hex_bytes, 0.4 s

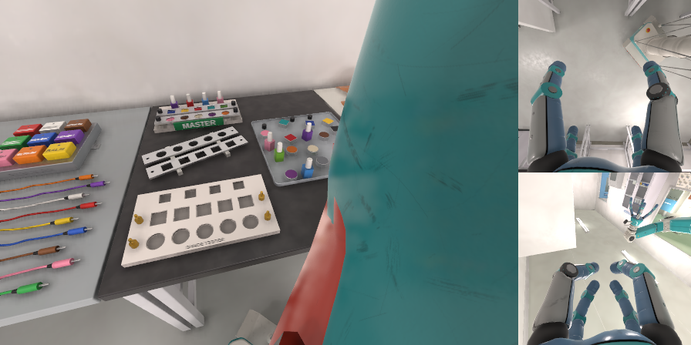R -236 -181 180, -65 -31 -69, 72 -53 -44, 26, tips 0 -20 123, 20 0 123, 0 20 123, -20 0 123. L -458 -150 -327, 0 100 0, 50 0 87, 126, tips 0 73 123, 73 0 123, 0 -73 123, -73 0 123. Base. Head -60 45. Camera 376, 0 71 71, 100 0 0

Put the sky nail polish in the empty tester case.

CA16C146C87AB8D24DCA3800800800800800800800800800800800800800800800800800800000800800800800800800800800800800800800800800800800800
